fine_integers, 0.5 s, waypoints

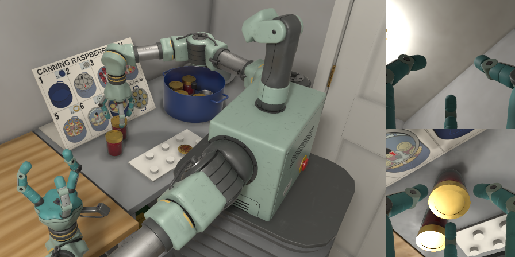R 612 -149 88, 0 0 -100, -94 -35 0, 68, tips 0 -42 146, 37 21 147, -37 21 147. L 301 392 394, 0 0 100, 11 -99 0, 72, tips 0 43 147, 38 -22 147, -39 -22 147. Base. Camera -213 763 926, 40 -71 -58, -85 -53 6
61204,-14895,8841,-25800,17912,100,6801,0,-4156,14639,3678,2075,14693,-3653,2117,14670,30096,39211,39401,37,-35,-30338,7162,0,4344,14660,3758,-2227,14694,-3853,-2188,14666,0,0,0

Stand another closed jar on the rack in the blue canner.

61230,-14892,7416,-25802,17902,91,6789,0,-4128,14643,3674,2064,14699,-3648,2104,14677,30091,39210,39403,37,-35,-30339,7186,0,4288,14658,3756,-2216,14700,-3791,-2232,14664,10,8,-5
